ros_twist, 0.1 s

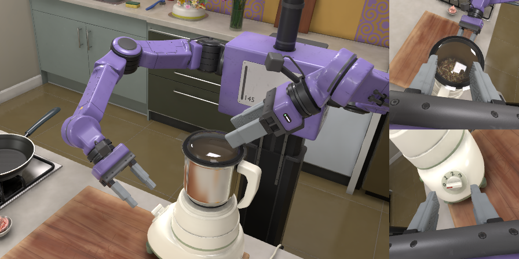R 616 -139 169, -1 83 -55, 93 -20 -32, 52. L 615 77 423, 19 -74 -65, -97 -24 0, 53. Camera 1216 279 806, -77 -37 -52, -47 88 7

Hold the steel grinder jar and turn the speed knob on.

right_twist: {linear: {x: 0.001, y: 0.000, z: 0.000}, angular: {x: 0.00, y: 0.00, z: 0.00}}
right_gripper: {position: 0.052}
left_twist: {linear: {x: 0.009, y: 0.182, z: -0.128}, angular: {x: -0.04, y: 0.03, z: -0.44}}
left_gripper: {position: 0.053}
